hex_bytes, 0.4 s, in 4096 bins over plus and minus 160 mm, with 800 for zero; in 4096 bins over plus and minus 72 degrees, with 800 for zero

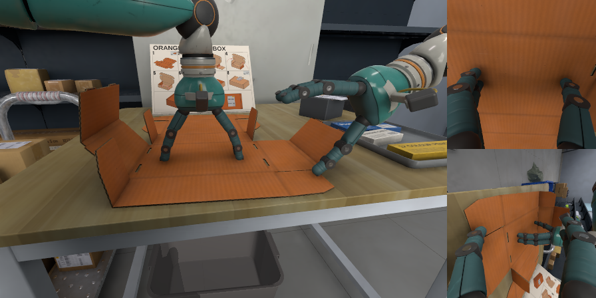R 132 99 309, -85 52 -9, -52 -85 -7, 126, tips 0 -70 148, 12 74 147, -12 74 147. L -43 161 383, 0 100 2, -99 1 -10, 126, tips 0 75 146, 12 -74 147, -12 -74 147. Base. Head -6 22. Camera 177, 0 37 93, 100 0 0

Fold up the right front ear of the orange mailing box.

80E7BE7438008008000008007D57E880080080080080080080080080080080080011E8008008008008008008007FF7F3800800800800800
